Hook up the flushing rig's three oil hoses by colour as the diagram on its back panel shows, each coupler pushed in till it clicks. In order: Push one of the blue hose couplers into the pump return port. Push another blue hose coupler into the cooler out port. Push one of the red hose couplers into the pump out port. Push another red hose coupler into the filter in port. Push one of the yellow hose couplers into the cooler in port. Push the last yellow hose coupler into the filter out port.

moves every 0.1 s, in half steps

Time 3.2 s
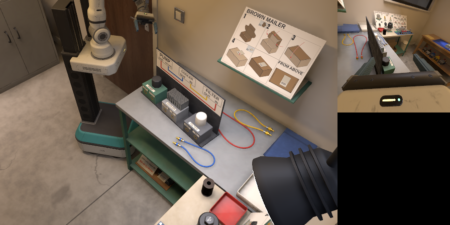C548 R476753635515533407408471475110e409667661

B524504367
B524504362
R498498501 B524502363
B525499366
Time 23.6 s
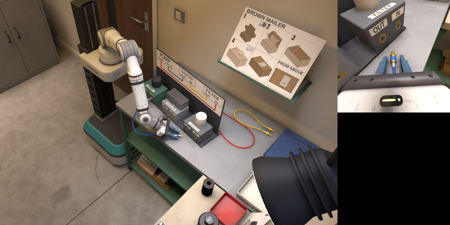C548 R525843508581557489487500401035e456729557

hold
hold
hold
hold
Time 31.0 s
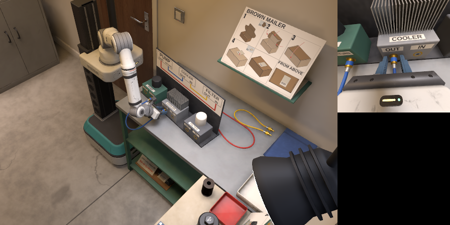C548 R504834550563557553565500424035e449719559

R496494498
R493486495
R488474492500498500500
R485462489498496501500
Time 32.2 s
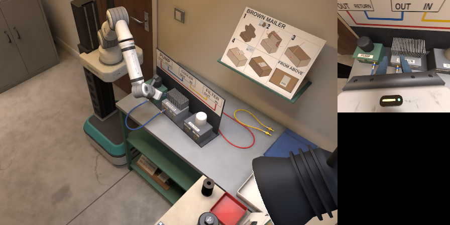C548 R501794551545566560580499440035e444694578

R507392518492476506500
R507394518491476505500
R512400521491478505500
R519408526491478505500
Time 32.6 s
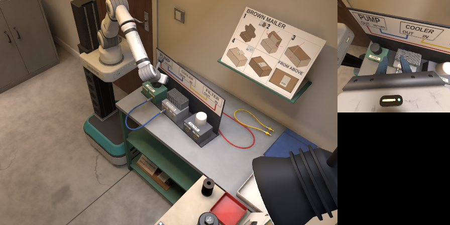C548 R503772555531572561589500455035e443685590

R530426535491476505500
R540444545490476503500
R552464558490478503500
R562478568490478503500
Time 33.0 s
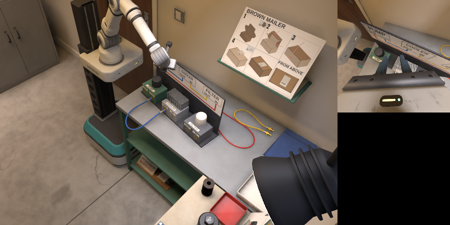C548 R511759565519578560596500471035e446681599

R569490576490478503500
R573496577488478502500
R573498577488476502500
R570500574488476502500
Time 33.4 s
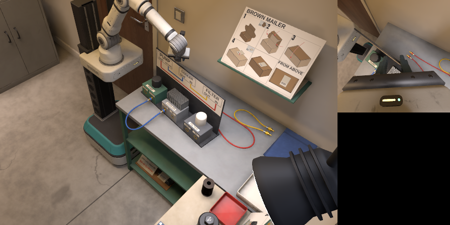C548 R526757581507583555599500488035e454681606

R565514568489478499500
R559530560489478499500
R548550551489478499500
R542570543489478499500
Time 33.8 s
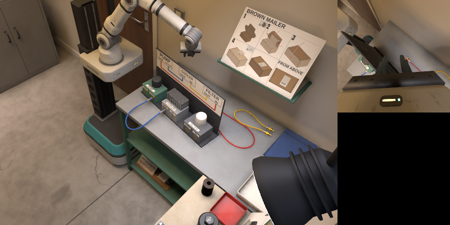C548 R539764594498588547600500505035e464684611

R534586537490478498500
R529596531490478498500
R526602528487478497500
R528604527487478497500
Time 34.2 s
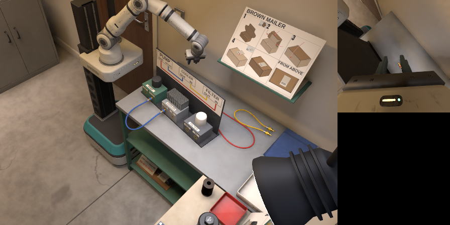C548 R545784601491592539598500521035e474691613

R527602529489478496500
R528602527488478495500
R526598515488478495500
R523592502491478495500
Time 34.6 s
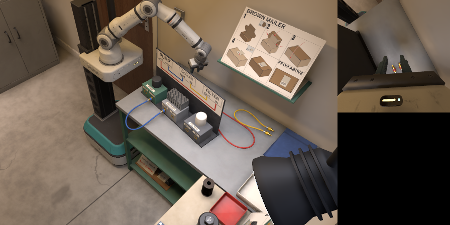C548 R551806607488595530593500537035e485700615

R522582479491476495500
R519572458489478493500
R517562436489478493500
R512552422489480493500
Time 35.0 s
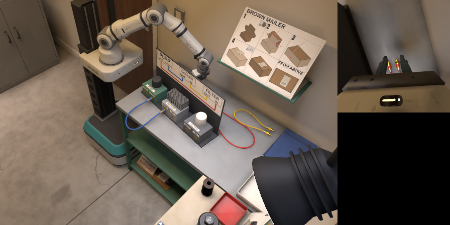C548 R556822598487597521585500553035e492710611

R509542424492482494500
R507532437493486495500
R505520456495490497500
R502512472496494498500
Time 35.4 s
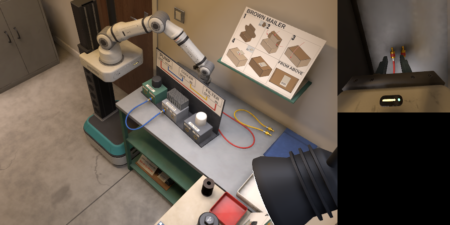C548 R558829585489598515579500562035e495717605

R501506486
R502502496499500498500
hold
R498498501
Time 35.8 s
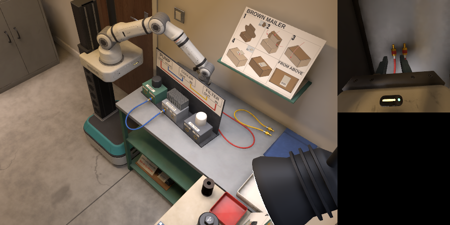C548 R558830583489599513578500563035e495718605

hold
hold
R498506501
R498516504
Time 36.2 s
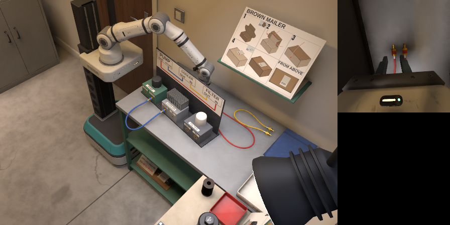C548 R558831583489599513578500562035e495718605

R498528504
R498538504
R497540505
R497538505
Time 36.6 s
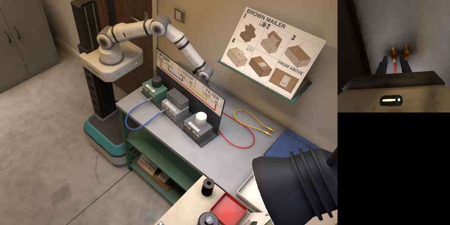C548 R557838584489598513578500562035e497722604

R498532504
R497528503
R498518501
R498512501
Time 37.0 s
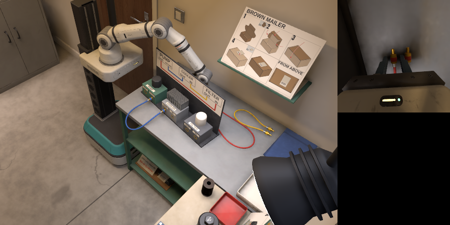C548 R557844584489599513578500562035e498725604

hold
hold
R500502500500498500466
hold
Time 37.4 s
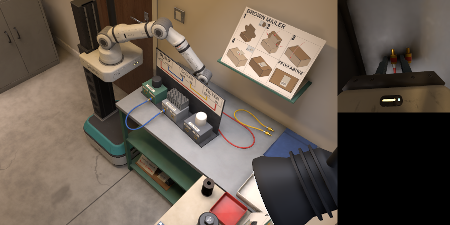C548 R557844585489599513578500563034e498726604

hold
hold
hold
hold
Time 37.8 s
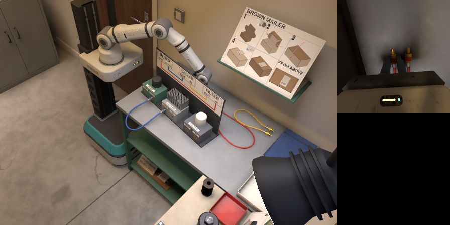C548 R557844585490599513578500563017e499726604

hold
hold
R495496504
R494490508
R490478516
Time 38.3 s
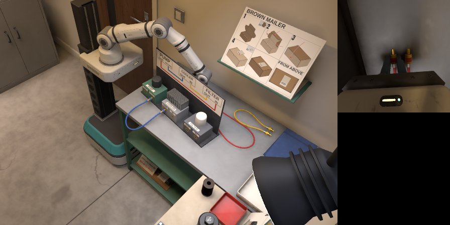C548 R556844585489599513578500563017e498724604

R487466522
R483450527501502502500
R480438530501506502500
R480426530501508502500
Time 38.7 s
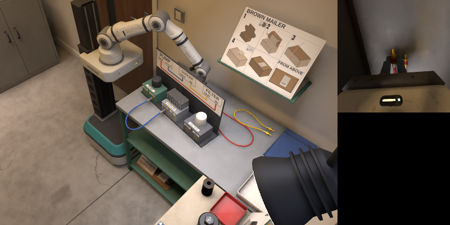C548 R553836590489598514578500562017e494715608

R479416528501510502500
R481404524501516504500
R485398520502518506500
R486392517504520505500
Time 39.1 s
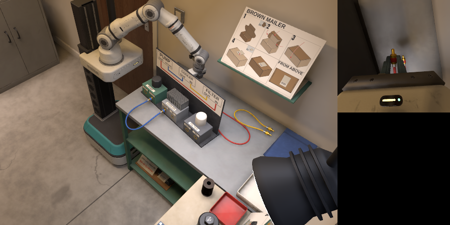C548 R549814596489598516585501553017e486702613

R486392517504522505500
R484390516504522505500
R487390516504520505500
R487390516504520505500
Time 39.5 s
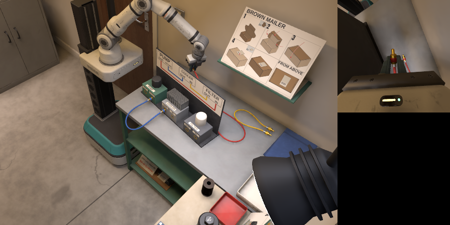C548 R546791599489597520592502539017e475691617

R486392517504522505500
R484398509504522505500
R481406495504520505500
R475422477504520505500
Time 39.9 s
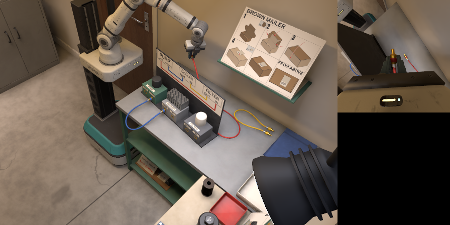C548 R542769601490596524597505524017e466684619

R471436459503522503500
R465456440503522503500
R461472423504520505500
R458484410505520503500
